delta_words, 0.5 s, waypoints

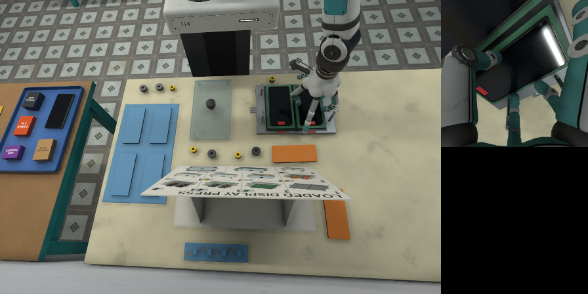R 243 694 449, 0 100 0, 100 0 -4, 68, tips 0 -42 146, 102 -33 138, 24 34 146, -25 34 146, -102 -33 138. Base. Camera 739, -9 92 39, 100 10 0

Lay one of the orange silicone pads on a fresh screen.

R right 0 open 10t500495501i510496492m503503500r497504501l491497493 B500500500
